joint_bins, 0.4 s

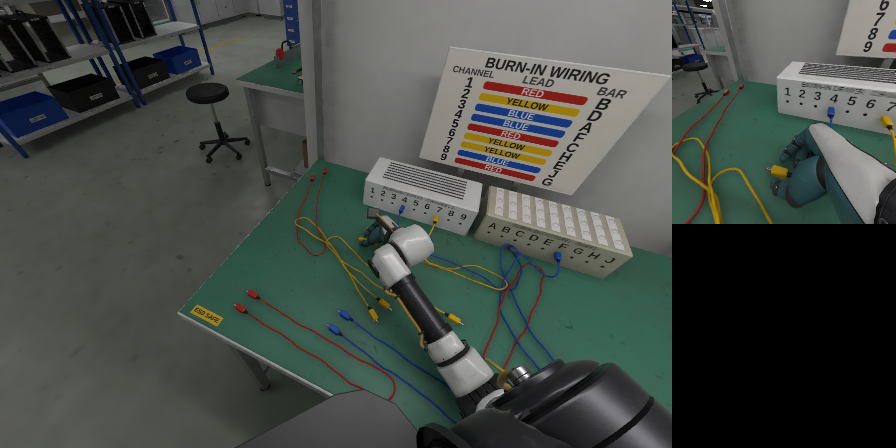R joints 1 22 108 7 -58 71, 511 -340 840, 44 38 -81, 66 -75 0, 14, tips 15 27 124, 15 67 126, 7 44 74, -10 40 66, -21 39 59. Torso joints 334. Base. Head -25 44. Camera 87 -39 1435, 62 -30 -73, -42 -91 2

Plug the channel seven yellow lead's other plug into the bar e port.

128 126 125 127 131 127 37 128 128 128 128 128 128 128 128 128 128 128 128 128 128 128 128 128 128 128 128 128
